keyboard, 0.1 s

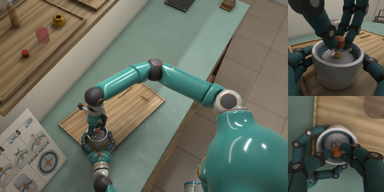R -90 1229 673, 1 100 -3, 46 2 89, 15, tips 0 -17 145, 12 15 146, -12 15 146. L -90 1268 666, -18 16 97, 98 -1 18, 84, tips 0 54 145, 12 -48 147, -12 -48 147. Base. Camera 1321, 7 82 57, 100 -9 0

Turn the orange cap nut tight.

R> q11 z4 L> x15
